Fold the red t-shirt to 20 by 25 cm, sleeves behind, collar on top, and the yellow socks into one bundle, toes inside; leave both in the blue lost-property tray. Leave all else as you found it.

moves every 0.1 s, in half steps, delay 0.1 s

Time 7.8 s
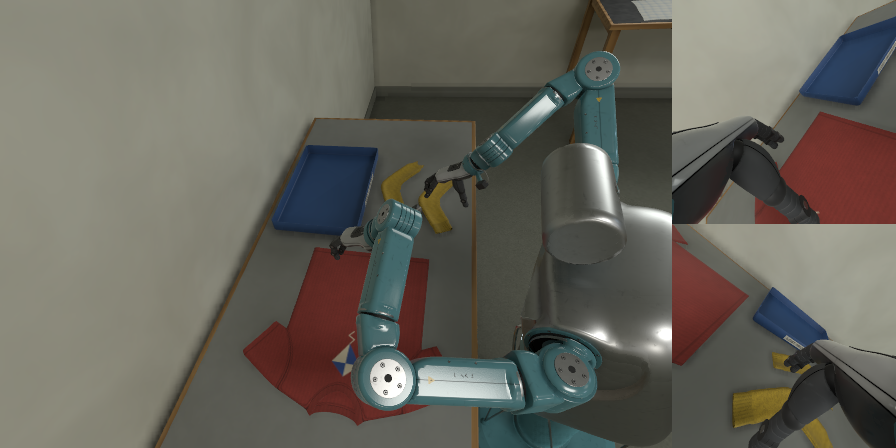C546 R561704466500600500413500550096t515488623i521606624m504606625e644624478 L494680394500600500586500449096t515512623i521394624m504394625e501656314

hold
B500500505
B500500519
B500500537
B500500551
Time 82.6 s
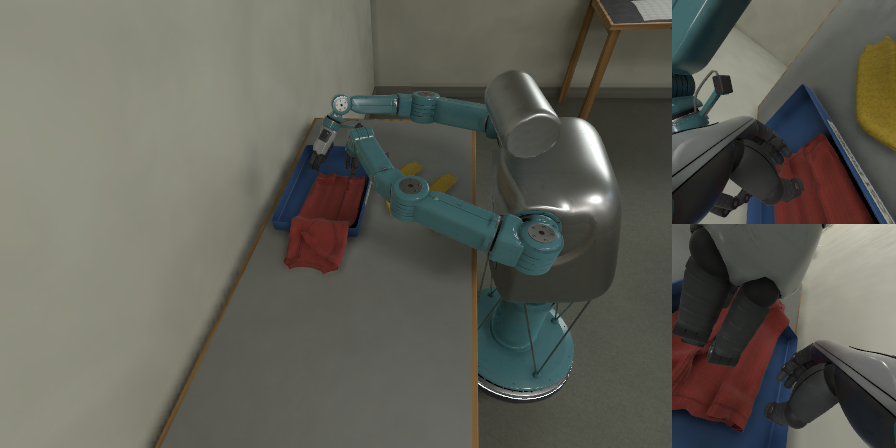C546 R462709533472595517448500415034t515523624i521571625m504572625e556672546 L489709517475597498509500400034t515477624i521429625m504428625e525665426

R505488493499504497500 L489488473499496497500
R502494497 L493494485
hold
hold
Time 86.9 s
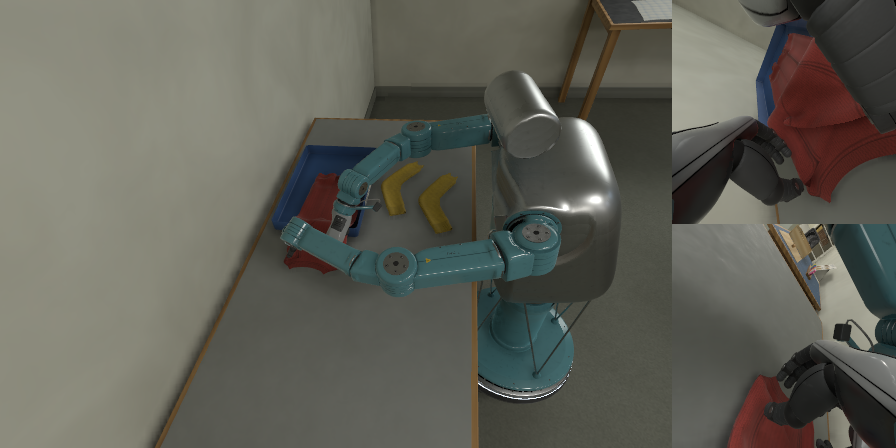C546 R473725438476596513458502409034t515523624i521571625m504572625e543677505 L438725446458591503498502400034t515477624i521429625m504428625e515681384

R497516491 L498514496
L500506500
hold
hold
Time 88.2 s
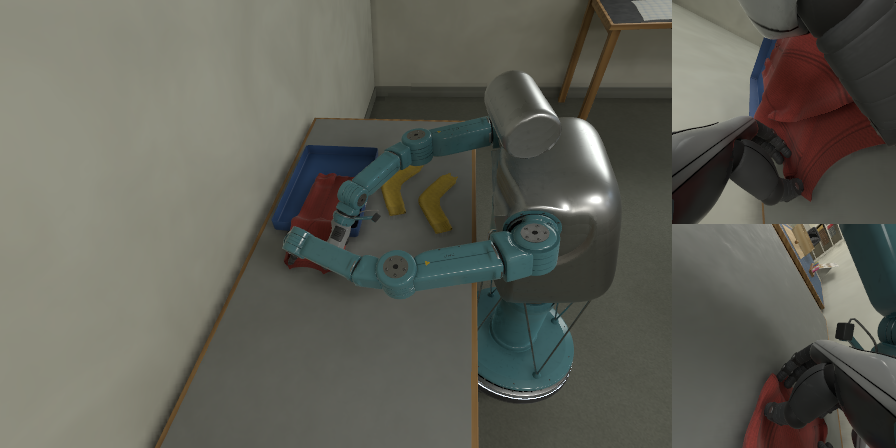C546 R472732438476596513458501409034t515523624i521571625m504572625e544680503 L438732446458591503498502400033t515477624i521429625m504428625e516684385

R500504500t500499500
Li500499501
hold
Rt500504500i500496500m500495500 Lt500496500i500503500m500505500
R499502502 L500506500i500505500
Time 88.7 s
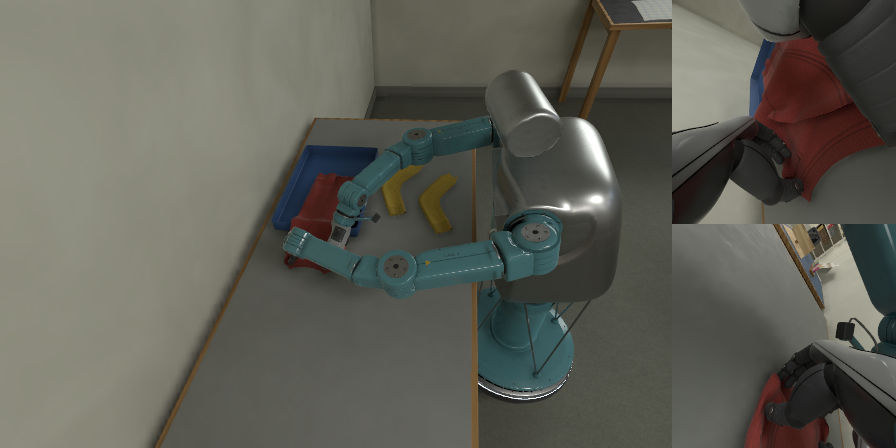C546 R472732438476596513458501409034t515523624i521571625m504571625e544681503 L438732446458591503498503400033t515477624i521430625m504428625e516684385

R499502504t500504500i500496500m500495500 L499506502m500505500
Rt500504500i500496500m500495500 L499506502t500497500i501505500m500505500
R499502504t500504500i500496500m500495500 L500506500i501505500m500505500
Rt500504500i500495500m500495500 L500506500t500497500i501505500m500505500
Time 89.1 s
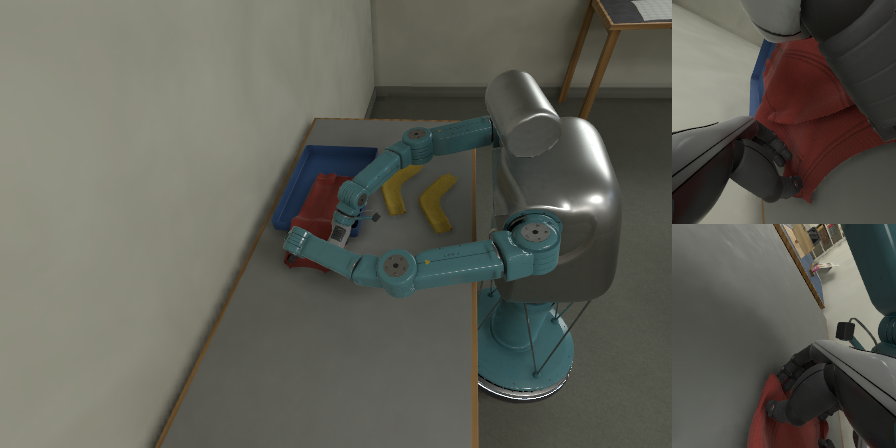C546 R472732438476596513458501409023t515527624i521566625m504565625e544681504 L438732447458591503498503400023t515473624i521434625m504435625e515684385

R501502503t500504500i500495500m500495500 L500508500t500497500i500505500m500505500
R501502503t500504500i500495500m500495500 L500508500t500497500i500505500m500505500
R499502504t500504500i500495500m500495500 L500508500t500497501i500506500m500505500
Rt501505500i500495500m500495500 L500508500t500497501i500506500m500505500
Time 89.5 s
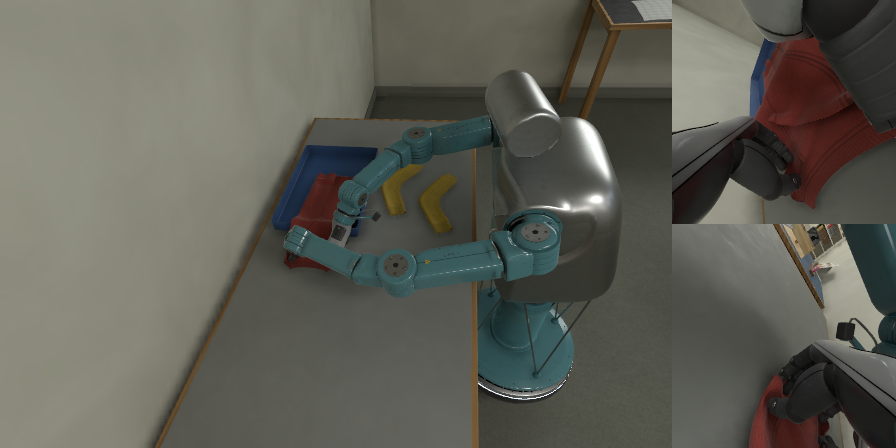C546 R472732439476596513458501409014t514531624i521561625m504559625e544681505 L438732447458591504498503400015t516470624i521439626m504441626e516684386

R499502504t501505500i500495500m500495500 L500508500t499496500i500506500m500506500
R499502504t501505500i500494500m500495500 L500508500t499493500i500507500m500506500
R499502504t500506500i500494500m500494500 Lt500493499i500508499m500506499
Rt500506500i500493500m500494500 L500510500t500493499i501509498m500506499
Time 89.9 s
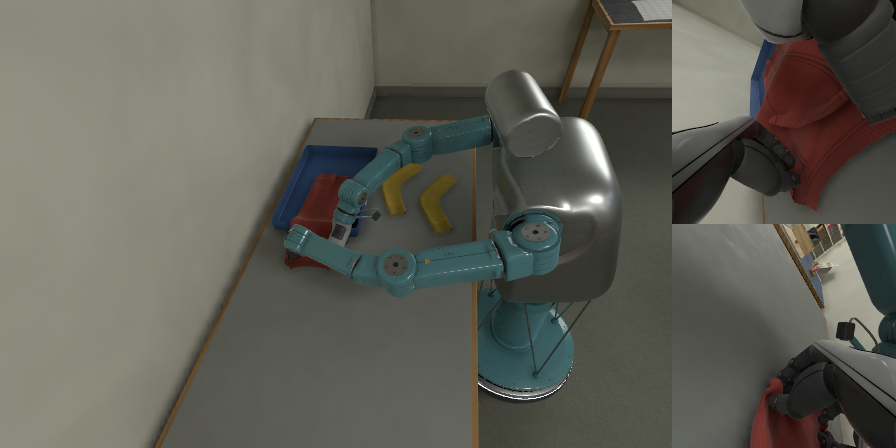C546 R472732440476596513458501409004t515535625i522555626m504553626e544681506 L438731448458590503498503400005t515466625i521445627m504447626e515684386

R498504503t500507499i500493498m500494499 Lt501494500m500505500
Rt500505499m500497499 L498508499t500494500i500503499
R499504502t502518494i498488495m501493496 Lt501491497i499507497m501503498
Rt504531487i497481491m501489494 Lt503476491i497517493m501509495
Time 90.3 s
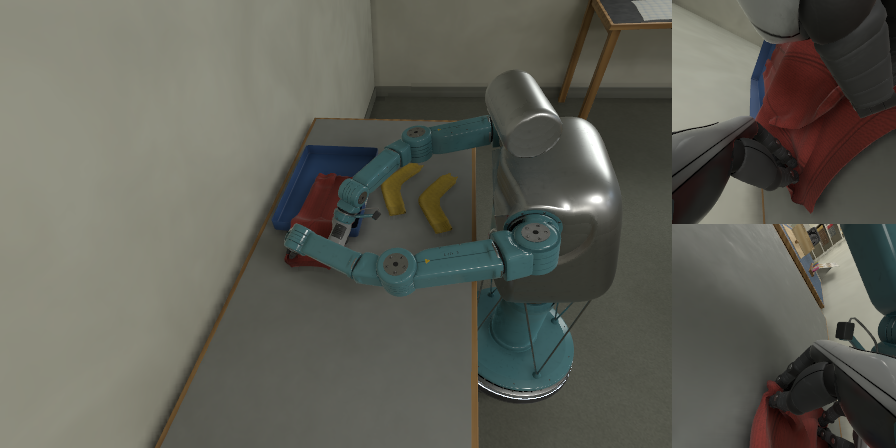C546 R472732440476596513458501409000t514535626i522550626m503549626e544681506 L438731448458591503498503400000t514464626i522449626m504451627e515684387

Rt506540480i496475487m502486492 Lt505465483i497524488m502513492
Rm502488493 Lt505463481i496525486m501514492
Lt505462481i495524487
hold
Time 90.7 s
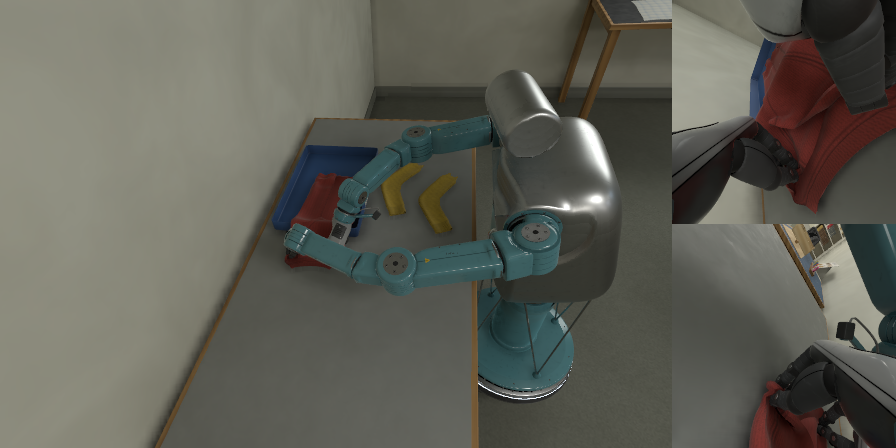C546 R472732440476596513458501409000t515537625i522551626m504547625e544681506 L438731448458591503498502400000t514462625i522451625m504453625e515684387

Ri496475487
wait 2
L498506499
L498500499
L498494499
L499490497
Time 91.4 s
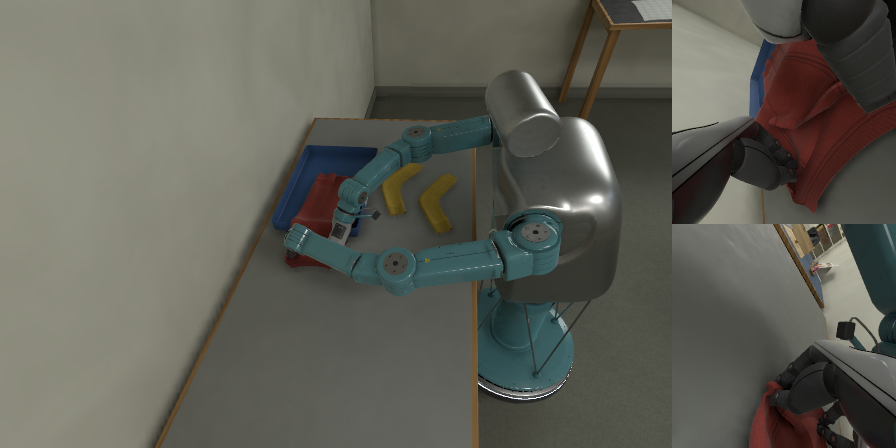C546 R472732441476596513458501409000t515537625i522551626m505547625e544681506 L438731448458591503498502400000t514462625i522451625m505453625e515683387

L500490500
hold
hold
hold
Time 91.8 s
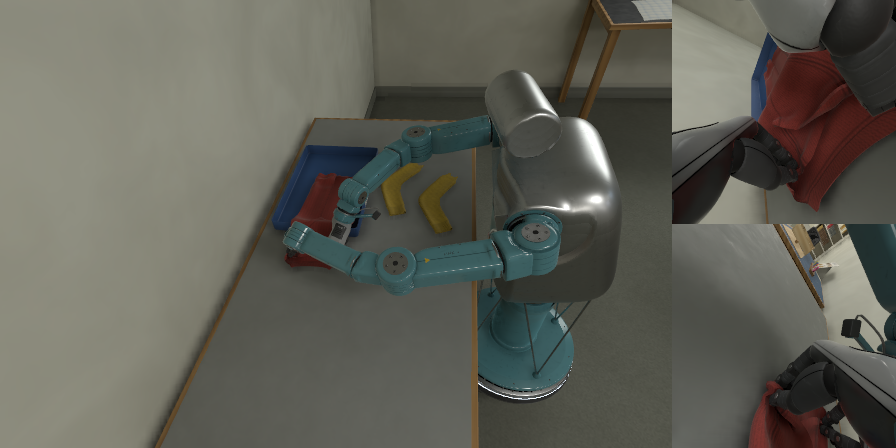C546 R472732441476596513458501409000t515537625i522551626m505547625e544681506 L438730448458591503498502400000t514462625i522451625m505453625e515683386

L499500497t505469485i497520490m500509495
L499500497501498498500t502488494i499500499m499495499
L498500496t501509499i500485501m499478502
L499500494504498498500t501517500i499480501m500475502
L497498493504498498500t501520501i499479500m500481500
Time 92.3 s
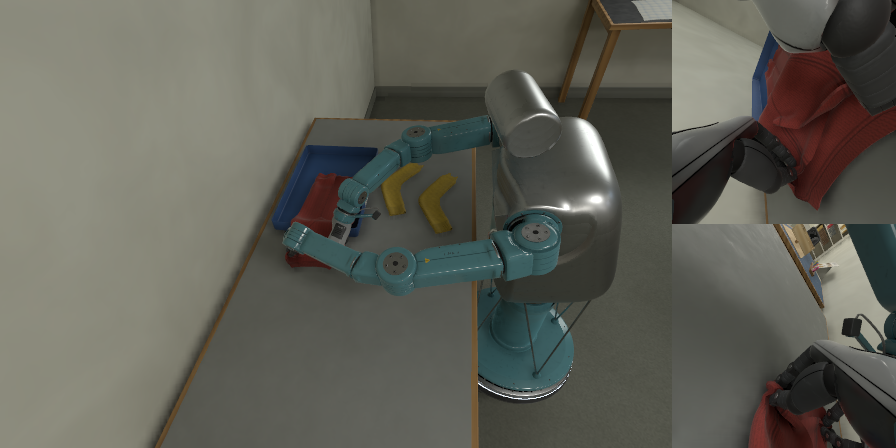C546 R472732441476596513458501409000t515537625i522551626m505547625e544681506 L438729448459591504499503400015t515467624i521439626m504435627e515683386

L497498491502498497500t500511500i500488499m500493498
L496500492502498497500t500503500i500496499
L497500493504498498500
L497500493504498498500m500501500
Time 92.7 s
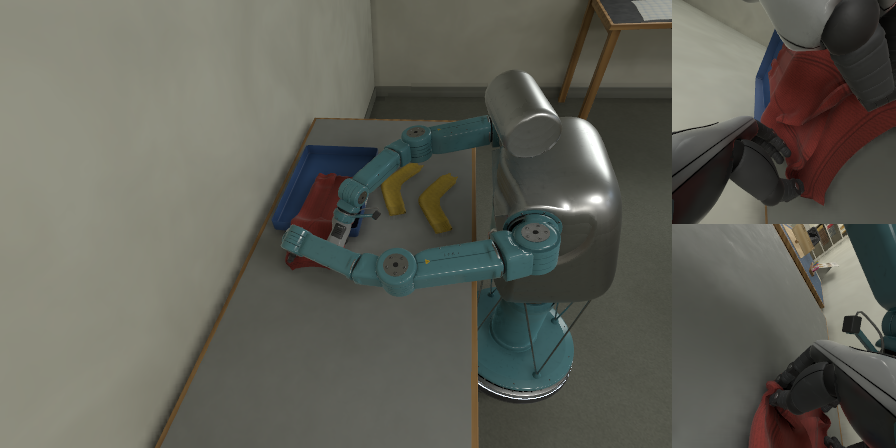C546 R472732441476596513458501409000t515537625i522551626m505547625e544681506 L437729446461592505500506400035t515478624i521428625m504428625e515683385

L497498493502498497500
L499500494502500497500
L499500497501500498500
L499502497
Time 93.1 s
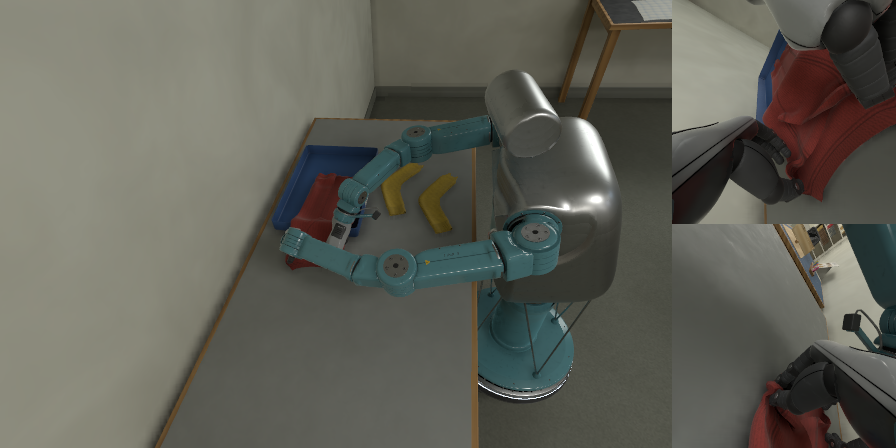C546 R472732441476596513458501409000t515537625i522551626m505547625e544681506 L437729445462592506501507400034t515478624i521428625m504429625e515683385

hold
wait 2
L501506503
L501510503
L502514504
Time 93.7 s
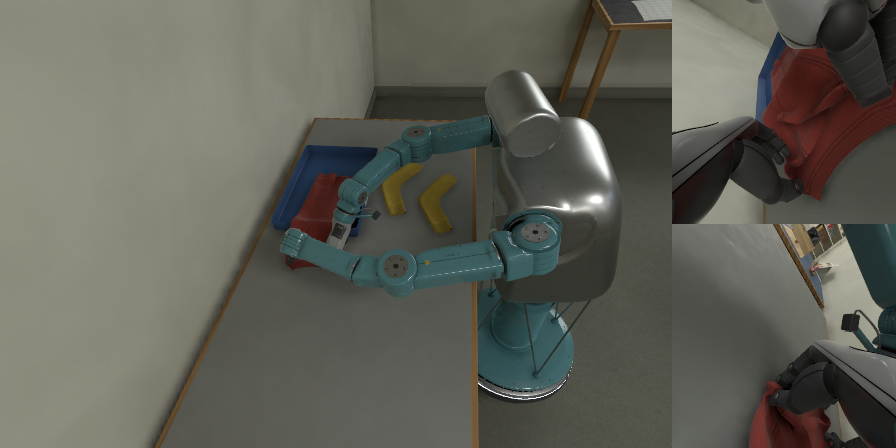C546 R472732441476596513458501409000t515537625i522551626m505547625e544681506 L437730445462592506501507400034t515478624i521428625m504429625e515684385

L502512504
L502512504
L502512504
hold
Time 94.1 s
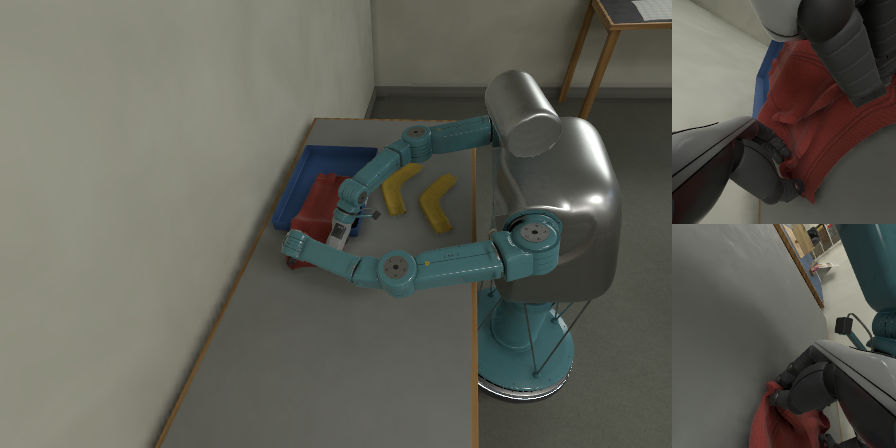C546 R472732441476596513458501409000t515537625i522551626m505547625e544681506 L438732446462592506501507400034t515478624i521429625m504429625e516685385

L500508500
hold
Li501499500
hold
Lt500495500i501504500m500505500
L502508501501500498500
L501508503m500505500
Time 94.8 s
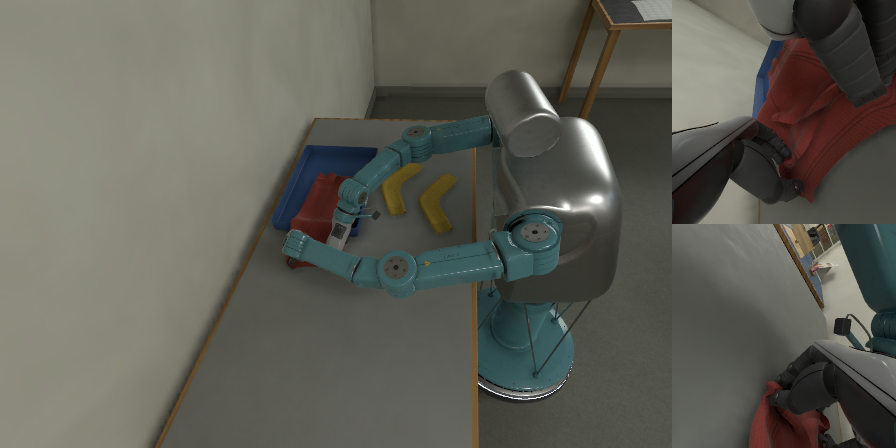C546 R472732441476596513457501409000t515537625i522551626m505547625e544681506 L438732446462592507501508400028t514475624i521431625m504432625e516685385

L501508503503500499500t501495500i500504500m500505500
Li500504500m500505500
L502508501t501495500i500504500m500505500
L502508501501500498500t501495500i500504500m500505500
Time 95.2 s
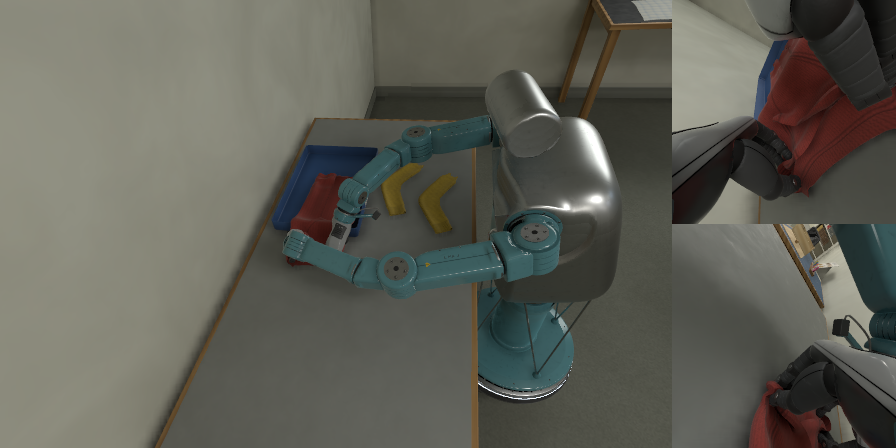C546 R472732441476596513458501409000t515537625i522551626m505547625e544681506 L438732447462592508501510400020t515471624i521435625m504438625e516686385

L502508501i500504500m500505500
L502508501503500499500t501495500i500504500m500505500
L501508503t501495500i500505500m500505500
L501508503501500498500t501495500i500505500m500505500e498498499
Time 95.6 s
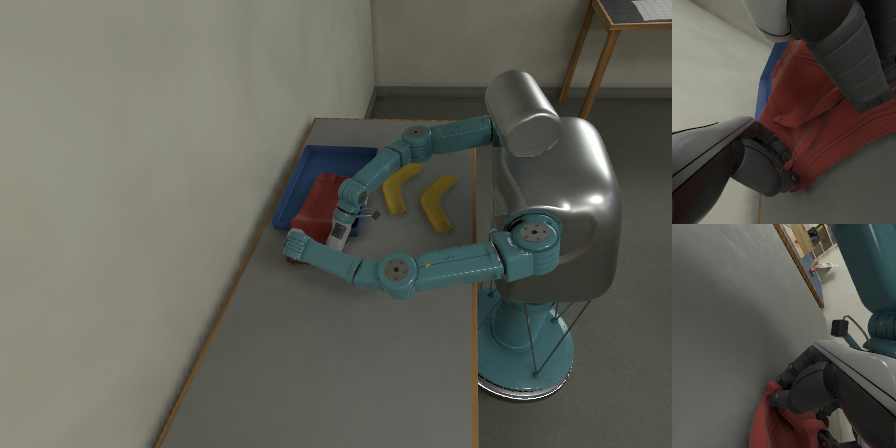C546 R472732440476596513458501409000t515537625i522551626m505547625e544681506 L438732448462592510501512401011t515467625i521438626m504443626e516686385

L501508503501500498500t501494500i500506500m500506500e498496499
L500508500503500499500t501494500i500506500m500506500
L502508501t500493499i500506499m500507499
Lt500493499i500508499m500506499
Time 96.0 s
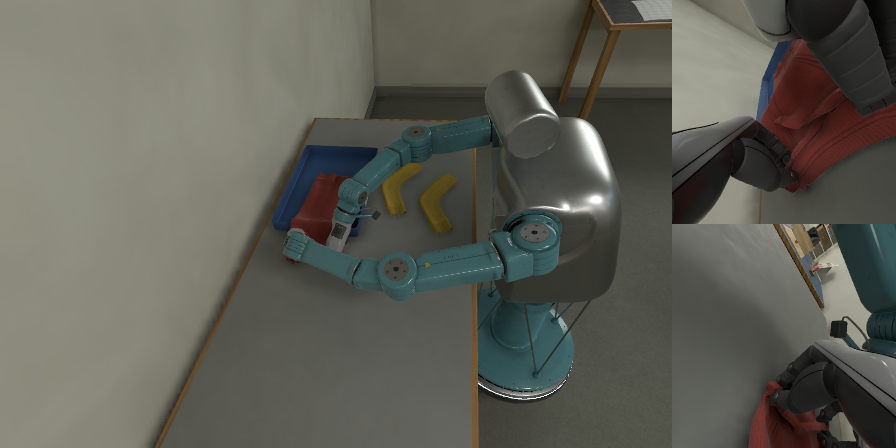C546 R472732440476596513458501409000t515537625i522551626m505547625e544681506 L439732448462592512502513401003t514464626i521443626m504448627e516686384

Lt501497499
Lt501494498i500503499m501504498
Lt502480494i500511496m501508496
Lt504467486i499518491m501512493
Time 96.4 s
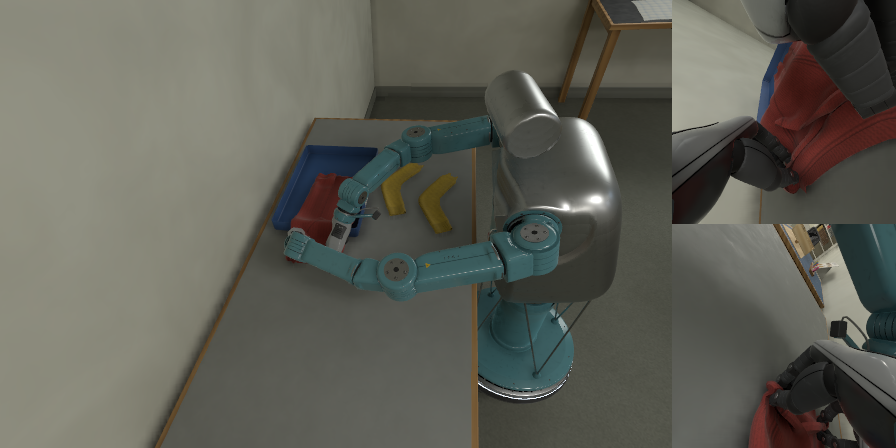C546 R472732441476596513458501409000t515537625i522551626m505547625e544681506 L439732449462592512501514401001t514463625i521446626m504450627e516686384

Lt505460481i498524488m501515492
hold
Lt505463481
hold
